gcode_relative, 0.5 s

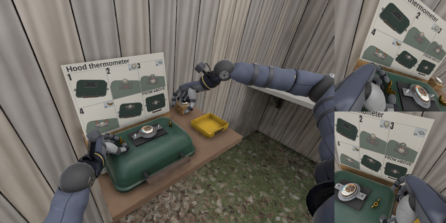R 566 -286 151, 6 45 -89, 99 -13 0, 44, tips 15 7 119, 15 87 120, 6 44 74, -10 40 66, -22 39 60. L 609 -37 82, 7 -90 -44, -100 -8 0, 18, tips 17 -23 106, 17 -69 108, 6 -44 68, -10 -41 61, -21 -40 55. Camera 181 141 486, 62 -58 -53, -67 -74 2

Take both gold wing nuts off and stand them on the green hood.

T2 G91 G1 X0.3 Y0.4 Z-5.2 A0.0 B0.0 C0.0 S16.9
T2 M100 (thumb) 0.1 1.2 0.8
T2 M100 (index) -0.2 -3.4 1.1
